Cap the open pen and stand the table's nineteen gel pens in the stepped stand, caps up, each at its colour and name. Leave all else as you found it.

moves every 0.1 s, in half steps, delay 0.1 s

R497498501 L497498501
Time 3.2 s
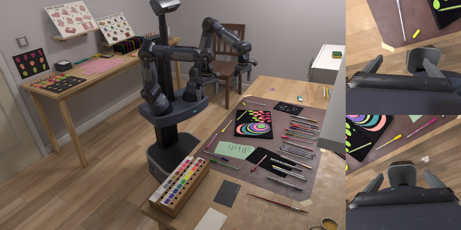C531 R532663556499600500418499442110e457597576 L598679627500600500418500443110e554593686

R497496501 L497496501
R497488501e500488500 L499488502e501488498
R499476502e500476500 L499476502e501476498
R499464502e501464498 L498462499e501464498
R499456502e500460500 L497454501e500460500
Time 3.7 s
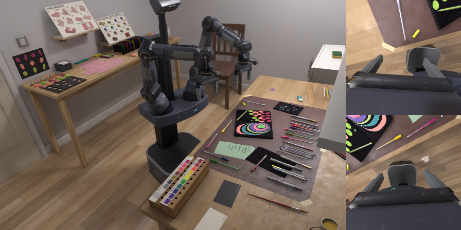C531 R532660556499600500418499442110e457595576 L599677627500600500418500443110e554591686

R497446501e500456500 L499446502e499456502
R497446501e500456500 L499448502e499456502
R498452499e500456500 L497454501e500456500
R498458499e502458501 L497458501e501458498
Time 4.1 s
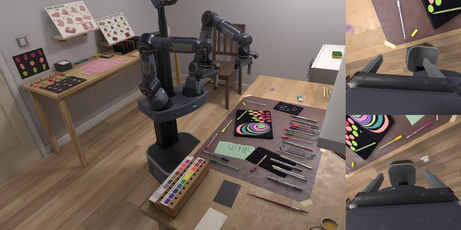C531 R532651556499600500418499442110e457586576 L599668628500600500418500443110e554582687

R499456502e500458500 L497456501e500458500
R499458502e500460500 L498458499e501458498
R497458501e500458500 L499456502e501458498
R497456501e500458500 L499454502e500458500
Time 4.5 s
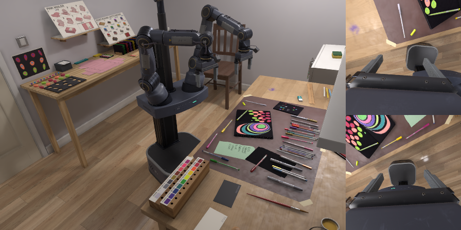C531 R532641556499600500418499442110e457577577 L598658627500600500418500443110e554573687

R497456501e500458500 L497456501e500458500
R497458501e500460500 L497458501e501458498
R497458501e501458498 L497458501e501458498
R499458502e501458498 L497458501e501458498
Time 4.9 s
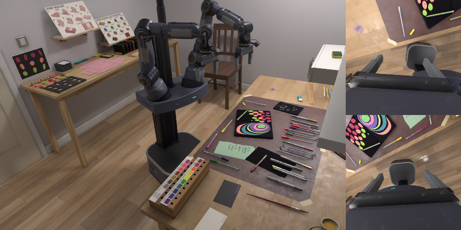C531 R532632556499600500418499442110e457568577 L598649627500600500418500443110e554564687

R499456502e500458500 L499456502e501458498
R497458501e500458500 L499458502e501458498
R497456501e500458500 L497456501e503458499
R497458501e501458498 L497458501e503458499
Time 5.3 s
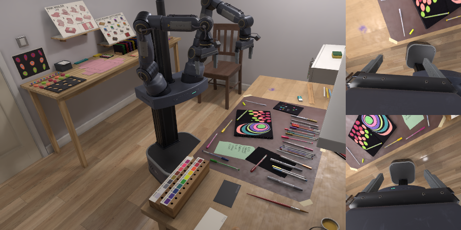C531 R532624556499600500418499442110e457559577 L599641628500600500418500443110e554556687

R497460501e501458498 L499460502e503458499
R497470501e501458498 L497470501e505458496
R497482501e501472498 L497480501e503470495
R497492501
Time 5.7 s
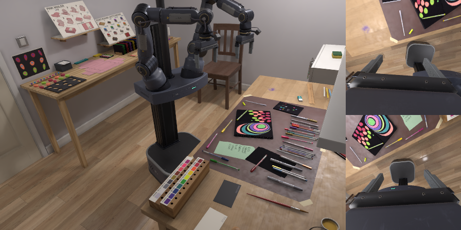C531 R532615556499600500418499442110e457551576 L599632627500600500418500443110e554547687

hold
hold
hold
L497498501
